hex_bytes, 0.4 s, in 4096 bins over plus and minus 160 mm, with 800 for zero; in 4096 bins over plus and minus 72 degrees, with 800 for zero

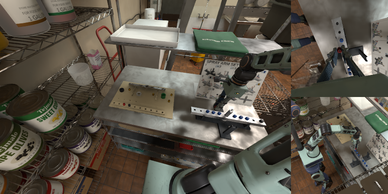R 427 508 385, -1 100 0, 23 0 97, 18. Base. Camera 678, 0 75 66, 100 0 0

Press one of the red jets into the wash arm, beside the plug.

33384F738800800800FFF800800800
